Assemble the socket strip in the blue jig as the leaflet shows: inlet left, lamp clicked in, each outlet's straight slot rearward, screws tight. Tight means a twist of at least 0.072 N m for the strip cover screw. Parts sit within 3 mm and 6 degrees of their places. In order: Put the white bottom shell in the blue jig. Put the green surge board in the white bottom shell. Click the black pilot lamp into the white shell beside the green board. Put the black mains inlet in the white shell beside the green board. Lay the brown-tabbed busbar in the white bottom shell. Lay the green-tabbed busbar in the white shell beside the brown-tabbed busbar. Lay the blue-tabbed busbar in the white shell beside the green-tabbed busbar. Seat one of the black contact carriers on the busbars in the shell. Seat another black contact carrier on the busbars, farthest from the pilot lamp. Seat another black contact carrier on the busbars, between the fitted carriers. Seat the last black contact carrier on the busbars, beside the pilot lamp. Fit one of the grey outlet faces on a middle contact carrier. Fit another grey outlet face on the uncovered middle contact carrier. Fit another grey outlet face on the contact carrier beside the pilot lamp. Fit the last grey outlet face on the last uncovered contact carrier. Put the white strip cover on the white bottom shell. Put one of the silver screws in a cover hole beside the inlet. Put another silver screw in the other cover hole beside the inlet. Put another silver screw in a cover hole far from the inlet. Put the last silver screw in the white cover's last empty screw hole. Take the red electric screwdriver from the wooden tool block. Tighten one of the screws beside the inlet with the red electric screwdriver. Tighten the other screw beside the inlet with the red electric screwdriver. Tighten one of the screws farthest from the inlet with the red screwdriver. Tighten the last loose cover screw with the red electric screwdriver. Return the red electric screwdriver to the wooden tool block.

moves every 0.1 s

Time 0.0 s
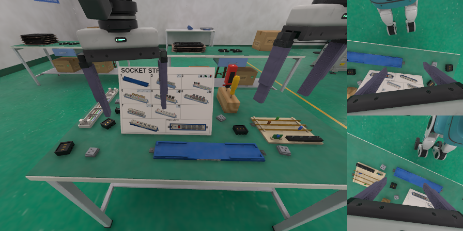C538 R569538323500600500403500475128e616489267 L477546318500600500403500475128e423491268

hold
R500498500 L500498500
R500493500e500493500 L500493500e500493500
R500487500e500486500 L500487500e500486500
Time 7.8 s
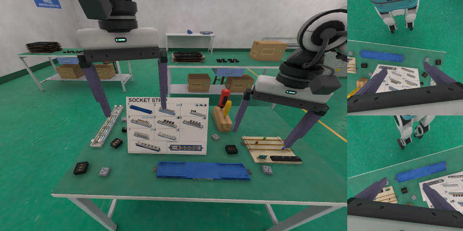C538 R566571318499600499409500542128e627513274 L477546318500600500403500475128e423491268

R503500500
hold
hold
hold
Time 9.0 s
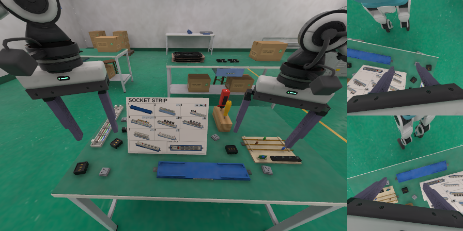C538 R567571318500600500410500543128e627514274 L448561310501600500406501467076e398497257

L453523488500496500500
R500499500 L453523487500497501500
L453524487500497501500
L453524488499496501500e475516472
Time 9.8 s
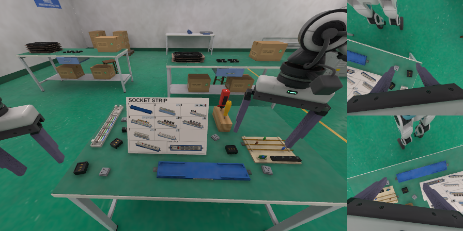C538 R567571318500600500410500543128e627514274 L407583299501600500410501457076e375514232

L453524487500497501500
L453523488500496501500
L453524488499496501500
L453524487499496500500e494513478
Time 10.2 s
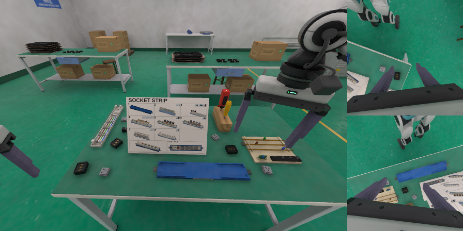C538 R567571318500600500410500543128e627514274 L386593293501600499412500452076e370523221

L453523487500496500500
L453523488501496501500
L453524488500496501500
L453524488500496501500
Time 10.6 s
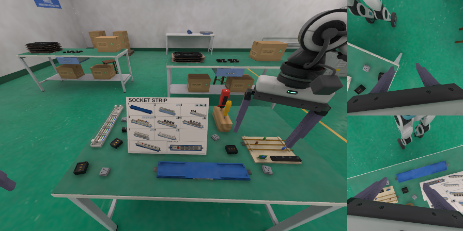C538 R567571318500600500410500543128e627514274 L365604287501600500415501447076e368529213

L453524487500496501500
L453523487500497501500
L453523488500497501500
L453524488500496501500
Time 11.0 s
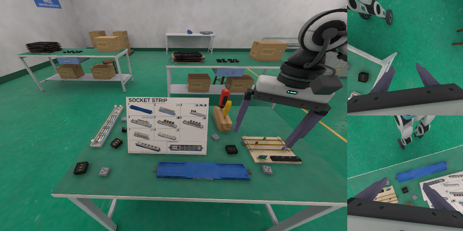C538 R567571318500600500410500543128e627514274 L345614281501600500418500442076e367533211

L454524488500496501500
L454523488501496501500
L455522489501496501500
L459521490500497501500
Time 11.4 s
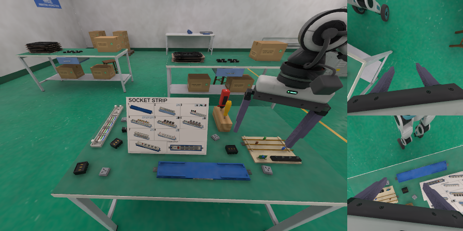C538 R567571318500600500410500543128e627514274 L325624275501600500422500438076e368536216

L469516493500498501500
L480510496500498501500
L490504499
hold
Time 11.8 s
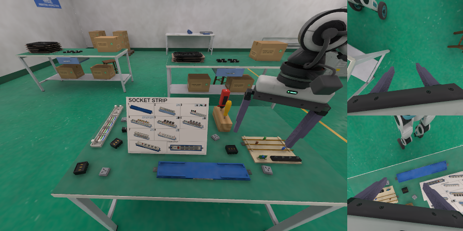C538 R567571318500600500410500543128e627514274 L317628273500600500423500436076e369539223

L500500501
hold
B501500500
B509500500
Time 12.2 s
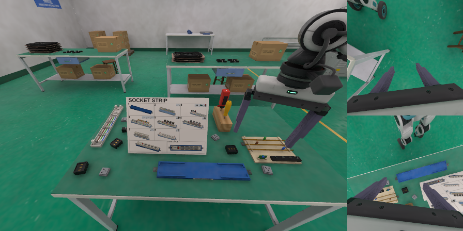C538 R567571318500600500410500543128e627514274 L317628274500600500423500436076e369539223

B523500500
B538500500
B549500500
B554500500
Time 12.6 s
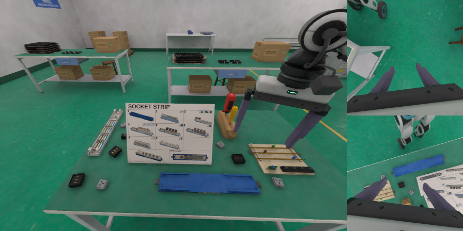C538 R567571318500600500410500543128e627514274 L317628274500600500423500436076e368539223

B554500500
B549500500
B538500499
B523500499
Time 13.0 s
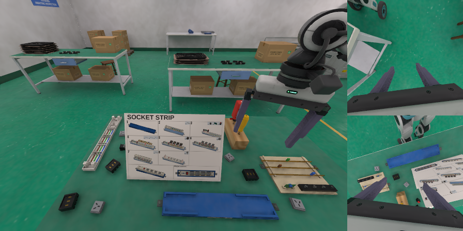C538 R567571318500600499410500543128e627513272 L317628273500600499423500436076e369539221

B507500499
L500498498501500500500 B499500492
B498500480
L501500502 B499500467
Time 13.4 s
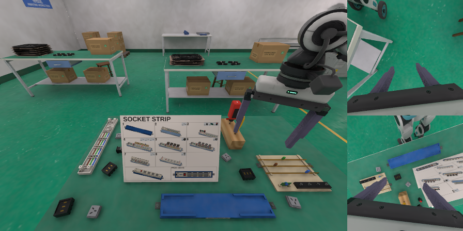C538 R567570318500600500410500543128e626514276 L317628274500600500423500436076e368539221

R501501501500501500500 B500500456
B501500446
L500499500 B501500437
L500500501 B501500431
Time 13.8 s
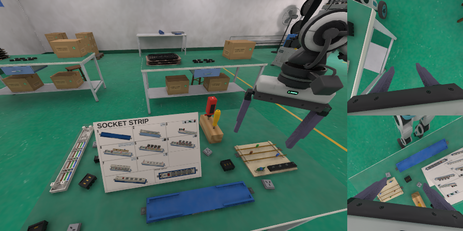C538 R567571318500600500410500544128e625514277 L317628274500600500423500436076e368539219

B500500427
R501500500 L500500501 B500500425
B500500425
B500500428
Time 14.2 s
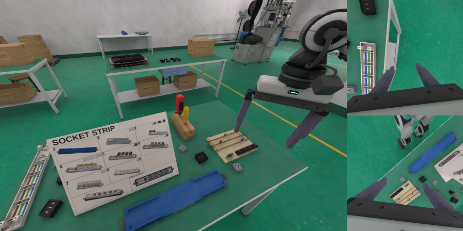C538 R567571318500600500410500543128e625514277 L318628274500600500423500436076e368539220

B500500433
L500500499 B500500439
B500500448
R499500500 L499500499 B500500458
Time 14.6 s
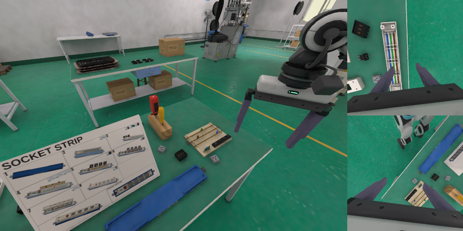C538 R567571318499600500410499543128e626514276 L318628274500600500423500436076e368539221

B500500470
L499500499 B500500482
R499500500
L499500498
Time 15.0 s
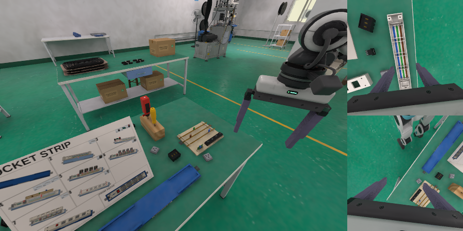C538 R567571318500600500410500543128e627514274 L317628274500600500423500436076e369539223

hold
hold
hold
L503501504
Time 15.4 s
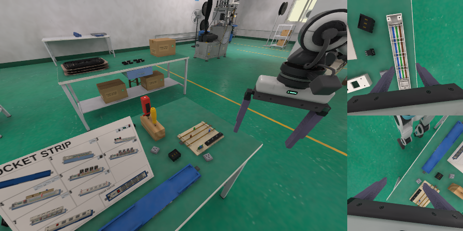C538 R567571318500600500410500543128e627514274 L317628274500600500423500436076e368539223

L505504507500501500500
L506509509500502500500
L506514508
L503514505
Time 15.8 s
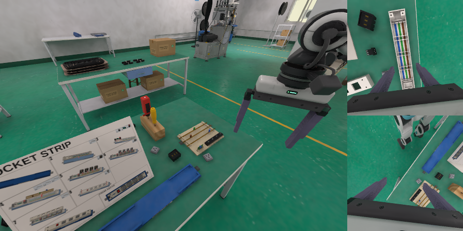C538 R567571318500600500410500543128e627514274 L320632277500600500422500437076e369541225

L500511502
L500506500
hold
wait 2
L500501499
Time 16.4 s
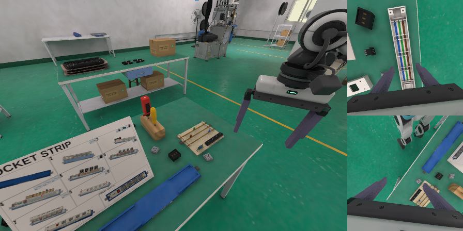C538 R567571318500600500410500543128e627514274 L320635277500600500422500437076e369542227

L500504499
L500508499
L500512500500501500500
L500514500
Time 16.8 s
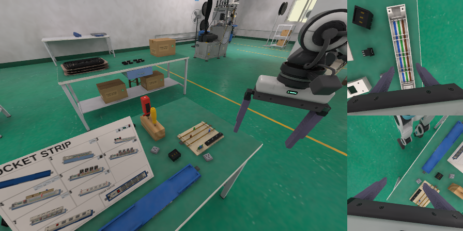C538 R567571318500600500410500543128e627514274 L320638277500600500422500437076e370544228

L500513500
L500511500
L500509500
L500505500
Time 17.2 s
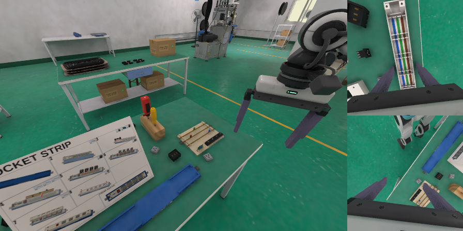C538 R567571318500600500410500543128e627514274 L320643277500600500422500438076e371547230

hold
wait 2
L500500500500500500460
L500500500500500500460
L500500500500500500460
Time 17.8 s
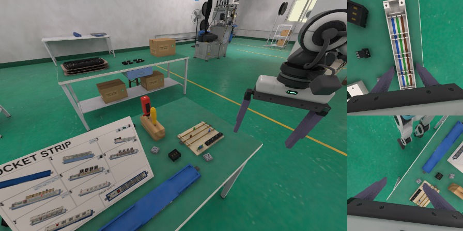C538 R567571318500600500410500543128e627514274 L320643277500600500422500438076e371547230

hold
L500500500500500500460
L500500500500500500490
L500500500500500500490
L500500500500500500490
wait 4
L500496500
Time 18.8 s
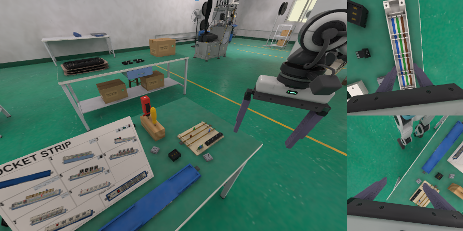C538 R567571318500600500410500543128e627514274 L320643277500600500422500438057e371547230

L500491500
L499479500
L500467501
Re500500500 L503459503500502500500e496479489
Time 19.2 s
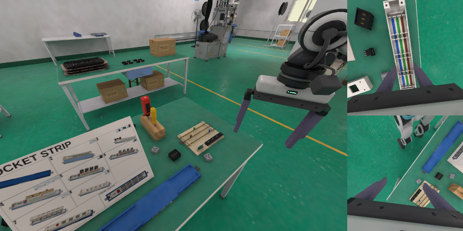C538 R567571318500600500410500543128e627514274 L320633277500600500421500438057e369542226

L507458506500506500500e496480490
L512463510500511500500e498485492
L516469514500515500500e499488497
L519473517500517500500
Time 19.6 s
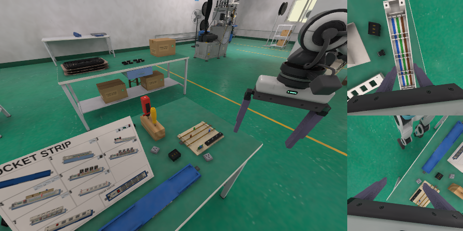C538 R567570318500600500410500543128e627513274 L326617282500600500411500454057e369535222

L521475518500518500500
L521475517500518500500
L521475516500518499500
L521475516500518499500
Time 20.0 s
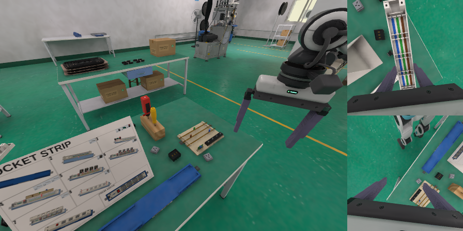C538 R567570318500600500410500543128e627513274 L335606290500600500402500480057e369531223

L521475516500518500500
L521475515500518500500
L521474515500518500500
L521474515500518500500e503489509
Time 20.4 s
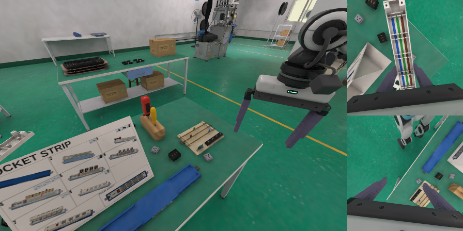C538 R567570318500600500410500543128e627514274 L344595296499600500400499508057e370528225

L521475514500518500500e504486508
L521475513500518500500e504488509
L521475512500518500500
L522475512500518500500
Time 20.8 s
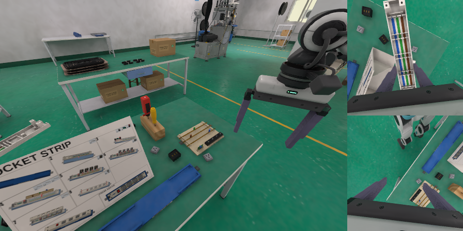C538 R567571318500600500410500543128e627514274 L353585302499600500407499536057e371523229

L521475512499518500500
L521476512500518500500
L521479511500518499500
L522483509500518499500
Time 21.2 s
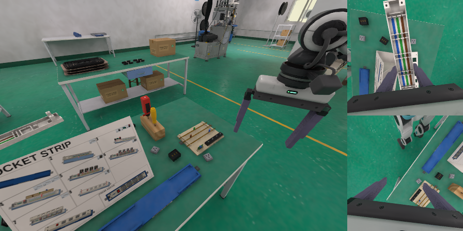C538 R567571318500600500410500543128e627514274 L362575307500600500420500560057e373519233

L522486509500518500500
L522488510500518500500
L521490509500518500500e505493508
L521492508500518500500e505492507
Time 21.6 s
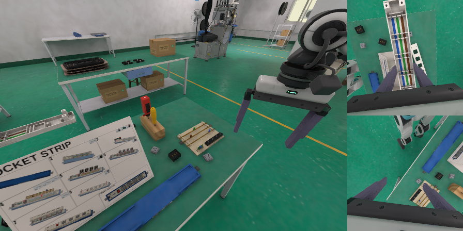C538 R567571318500600500410500543128e627514274 L372570311499600500440500580057e376517237

L522492508500517500500
L522495508500518500500
L522497507500518500500
L522499506500518500500
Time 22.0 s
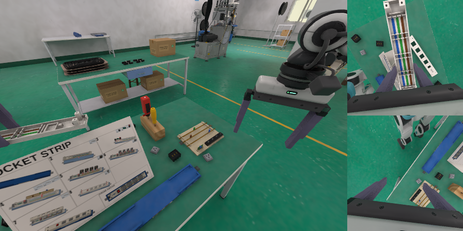C538 R567571318500600500410500543128e627514274 L381569315499600500465500594057e378515241

L522499505500518499500
L522499505500518499500
L522499505500518500500
L522500505500518500500e505496506
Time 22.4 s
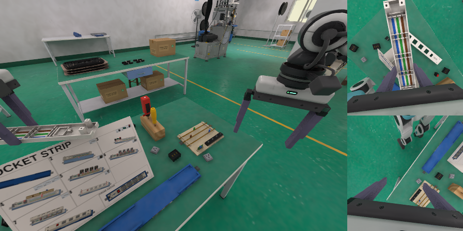C538 R567571318500600500410500543128e627514274 L391569317500600500492500600057e379515244

L523499504500518500500
L522499503500518500500
L521499503500517500500
L513499502500510499500
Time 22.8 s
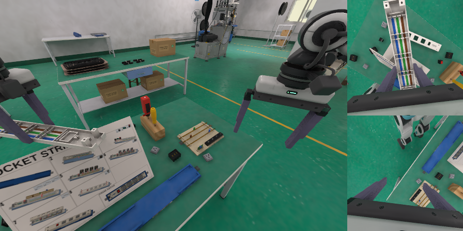C538 R567571318500600500410500543128e627514274 L400568319499600500518500598057e381514247

hold
L500500500
hold
L502499500500501501500
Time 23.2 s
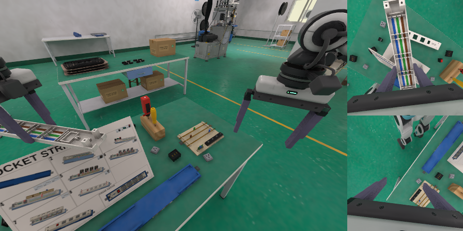C538 R567571318500600500410500543128e627514274 L400569319500600500519500598057e381514247

L510499501500508501500
L518499501500515500500
L522499501500518500500
L523499501500518500500e506496506
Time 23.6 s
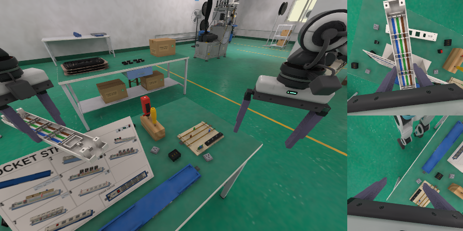C538 R567571318500600500410500543128e627514274 L408568319499600500540500592057e383514249

L523500501500518500500e506496506
L523499500500518499500e505498506
L523499500500518499500e505499507
L522500499500518500500e506499507
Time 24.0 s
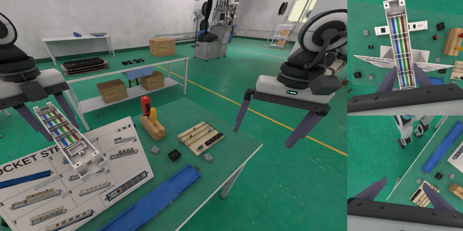C538 R567571318500600500410500543128e627514274 L418569320500600500564500577057e385513252

L523500499500518500500e506499507
L523499498500518500500e506499507
L523499498500518500500e507497507
L523500497500518499500
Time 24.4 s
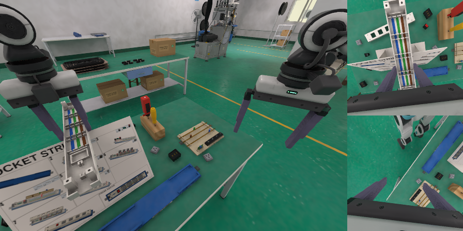C538 R567571318500600500410500543128e627514274 L428569319500600500583500556057e388512256

L524499497500518499500
L523499496500518500500
L523499496500518500500
L523499496500518500500
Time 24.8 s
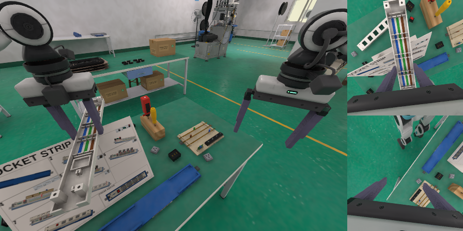C538 R567571318500600500410500543128e627514274 L439568317500600500595500530057e391512259

L524500495500518500500
L524500494500518500500
L524501494500518500500e509497507
L523505493500518500500
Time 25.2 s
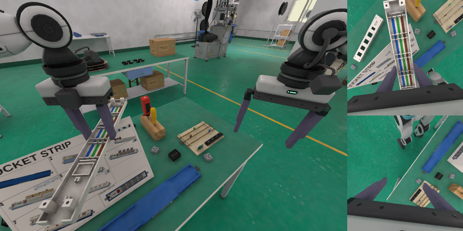C538 R567571318500600500410500543128e627514274 L449569315500600500600500503057e395511263

L523514493500518499500
L523524492500518499500
L524533492500518500500
L524539492500518500500e509516513
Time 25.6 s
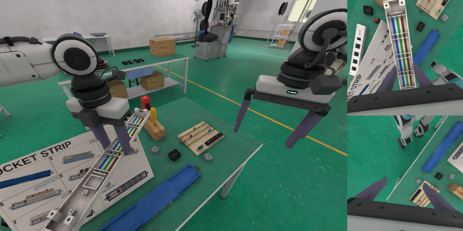C538 R567571318500600500410500543128e627514274 L460581312500600501597500475057e398516267

L524541491499518500500e510516513
L524541490499518500500e511517513
L524541490500518499500e511519512
L524541490500518499500
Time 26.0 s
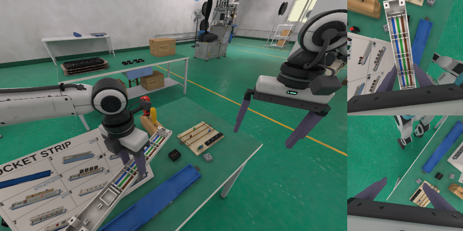C538 R567571318500600500410500543128e627514274 L470600308500600500586500449057e403524273

L524540489500518500500
L524540489500518500500
L523540488500517500500
L522540489500516499500e518521510
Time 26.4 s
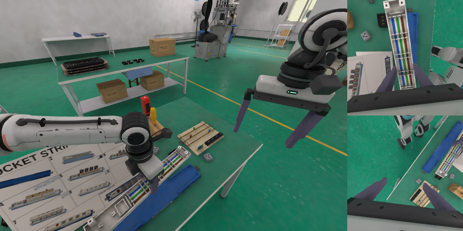C538 R567571318500600500410500543128e627514274 L481618303500600500569500427057e410534279

L517538491500513499500e515518507
L511535494501508499500
L505531497501504500500
L502526499500501500500
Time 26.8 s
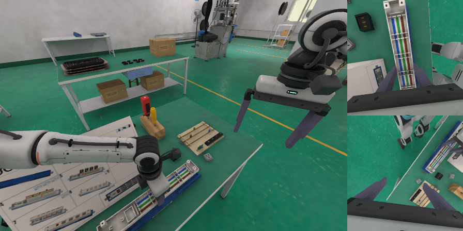C538 R567571318500600500410500543128e627514274 L485633300500600500560500420057e416542281

L500520500
L500513500
L500505500
L500501500
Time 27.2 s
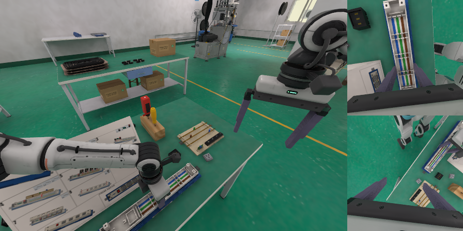C538 R567571318500600500410500543128e627514274 L485638301500600500561500420057e416546281

hold
hold
L500500500500501501500
L501502500
L501504500
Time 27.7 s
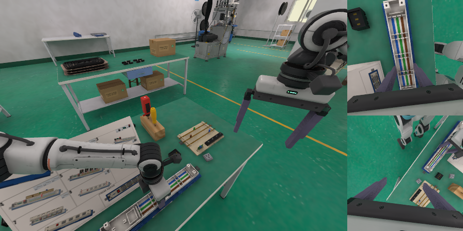C538 R567571318500600500410500543128e627514274 L485639301499600500560500420057e417546281

L500505500
L500504500
L500504500
L500503500
hold
